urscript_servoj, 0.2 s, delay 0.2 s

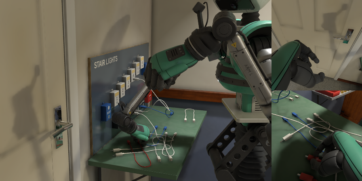R joints 72 5 -121 49 -89 102 45, 422 -198 819, 16 -56 -81, -96 -28 0, 0, tips 16 36 122, 16 57 123, 6 43 73, -10 40 65, -21 39 59. L joints -4 49 58 121 85 -101 33, 338 422 1218, 15 -56 -81, -96 -27 1, 14, tips 15 -26 124, 15 -67 125, 6 -43 74, -10 -41 66, -21 -39 60. Torso joints 356. Base. Camera 342 1215 1389, 7 -97 -23, -100 -7 1
servoj([1.2561, 0.0878, -2.1179, 0.8583, -1.5530, 1.7802, 0.7863]) # right
rq_move(255) # right
set_thumb([0.016, 0.036, 0.122]) # right
set_index([0.016, 0.057, 0.123]) # right
set_middle([0.006, 0.043, 0.073]) # right
set_ring([-0.010, 0.040, 0.065]) # right
set_little([-0.021, 0.039, 0.059]) # right
servoj([-0.0764, 0.8520, 1.0070, 2.1084, 1.4886, -1.7542, 0.5764]) # left
rq_move(217) # left
set_thumb([0.015, -0.026, 0.124]) # left
set_index([0.015, -0.067, 0.125]) # left
set_middle([0.006, -0.043, 0.074]) # left
set_ring([-0.010, -0.041, 0.066]) # left
set_little([-0.021, -0.039, 0.060]) # left
set_torso([0.356])
set_base([0.000, 0.000, 0.0000])

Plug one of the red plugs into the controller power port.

servoj([1.2399, 0.0776, -2.1229, 0.8258, -1.5602, 1.7684, 0.7684]) # right
rq_move(223) # right
set_thumb([0.016, 0.028, 0.125]) # right
set_index([0.015, 0.066, 0.126]) # right
set_middle([0.006, 0.043, 0.074]) # right
set_ring([-0.010, 0.040, 0.066]) # right
set_little([-0.021, 0.039, 0.060]) # right
servoj([-0.0759, 0.8539, 1.0041, 2.1081, 1.4880, -1.7525, 0.5777]) # left
set_thumb([0.014, -0.027, 0.124]) # left
set_index([0.015, -0.068, 0.125]) # left
set_little([-0.021, -0.039, 0.059]) # left
set_base([0.000, 0.000, -0.0002])
